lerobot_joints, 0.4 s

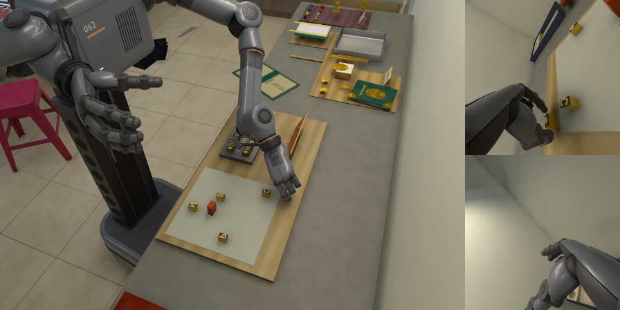R joints -39 95 63 140 -143 59 -21, 514 -279 522, 89 43 -12, 44 -90 4, 96, tips 17 -13 122, 29 106 123, 6 107 125, -18 107 121. L joints 55 40 -88 86 7 -34 49, 641 32 41, 39 19 -90, -63 77 -12, 19, tips 17 -22 124, 26 -71 125, 6 -43 75, -13 -40 66. Torso joints 714. Camera 864 -556 849, -39 56 -73, 85 53 -5
{"right_j1.pos": -38.5, "right_j2.pos": 95.0, "right_j3.pos": 62.9, "right_j4.pos": 139.8, "right_j5.pos": -143.4, "right_j6.pos": 59.3, "right_j7.pos": -20.9, "right_grip.pos": 100, "right_thumb_x.pos": 16.8, "right_thumb_y.pos": -12.7, "right_thumb_z.pos": 121.9, "right_index_x.pos": 29.1, "right_index_y.pos": 106.0, "right_index_z.pos": 123.5, "right_middle_x.pos": 5.6, "right_middle_y.pos": 107.0, "right_middle_z.pos": 124.6, "right_ring_x.pos": -18.0, "right_ring_y.pos": 106.8, "right_ring_z.pos": 121.1, "left_j1.pos": 55.1, "left_j2.pos": 39.6, "left_j3.pos": -87.8, "left_j4.pos": 85.8, "left_j5.pos": 6.6, "left_j6.pos": -34.5, "left_j7.pos": 49.0, "left_grip.pos": 20, "left_thumb_x.pos": 16.8, "left_thumb_y.pos": -21.9, "left_thumb_z.pos": 123.7, "left_index_x.pos": 25.7, "left_index_y.pos": -71.0, "left_index_z.pos": 124.8, "left_middle_x.pos": 5.6, "left_middle_y.pos": -43.3, "left_middle_z.pos": 74.7, "left_ring_x.pos": -13.1, "left_ring_y.pos": -40.1, "left_ring_z.pos": 66.2, "t1.pos": 713.6}

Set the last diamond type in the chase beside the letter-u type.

{"right_j1.pos": -38.5, "right_j2.pos": 95.0, "right_j3.pos": 62.9, "right_j4.pos": 139.9, "right_j5.pos": -143.4, "right_j6.pos": 59.4, "right_j7.pos": -20.9, "right_grip.pos": 100, "right_thumb_x.pos": 16.8, "right_thumb_y.pos": -12.7, "right_thumb_z.pos": 121.9, "right_index_x.pos": 29.1, "right_index_y.pos": 105.9, "right_index_z.pos": 123.5, "right_middle_x.pos": 5.6, "right_middle_y.pos": 107.0, "right_middle_z.pos": 124.6, "right_ring_x.pos": -18.0, "right_ring_y.pos": 106.8, "right_ring_z.pos": 121.1, "left_j1.pos": 54.6, "left_j2.pos": 39.1, "left_j3.pos": -87.6, "left_j4.pos": 84.9, "left_j5.pos": 5.9, "left_j6.pos": -34.0, "left_j7.pos": 49.1, "left_grip.pos": 17, "left_thumb_x.pos": 16.8, "left_thumb_y.pos": -24.9, "left_thumb_z.pos": 123.7, "left_index_x.pos": 25.7, "left_index_y.pos": -69.0, "left_index_z.pos": 124.8, "left_middle_x.pos": 5.6, "left_middle_y.pos": -43.4, "left_middle_z.pos": 74.3, "left_ring_x.pos": -13.3, "left_ring_y.pos": -40.0, "left_ring_z.pos": 65.6, "t1.pos": 713.7}
